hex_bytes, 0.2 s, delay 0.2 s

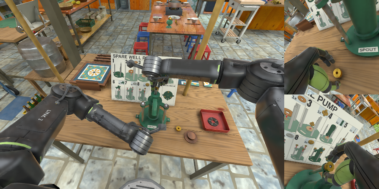R 70 437 446, 0 100 -1, 46 1 89, 33, tips 15 22 124, 24 71 125, 6 70 125, -10 41 66, -22 39 59. L -38 589 252, 1 100 1, 48 1 -88, 46, tips 15 -16 125, 24 -77 126, 6 -77 126, -10 -40 66, -22 -39 59. Base. Camera 633, 0 74 67, 100 0 0

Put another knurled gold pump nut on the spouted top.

805800802800800800C2E80181A8018007DD8008007E180080080080080080080080080080080080080084D800800800800800800800800800800800800800800800800800800
